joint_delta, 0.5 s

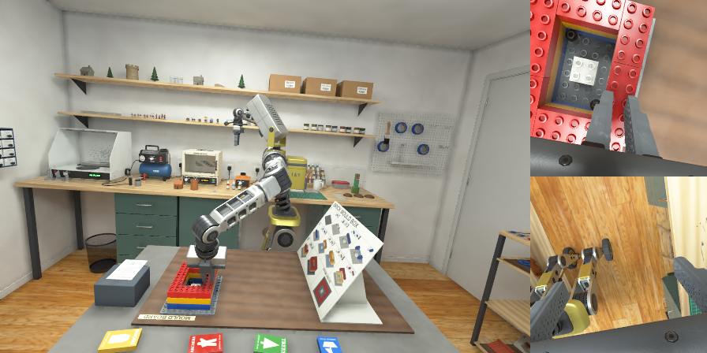R joints 9 126 20 105 -46 105 -156, 296 -362 1281, 0 0 -100, 0 -100 0, 110. L joints 61 91 -91 57 -55 78 -131, 259 624 909, 2 -35 -94, -100 -5 0, 13. Torso joints 468. Base. Camera 118 1319 1379, -2 -98 -18, -100 1 7

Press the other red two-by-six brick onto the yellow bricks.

R499502502498502501499500 L511521523530470517523500 T499 B500500500
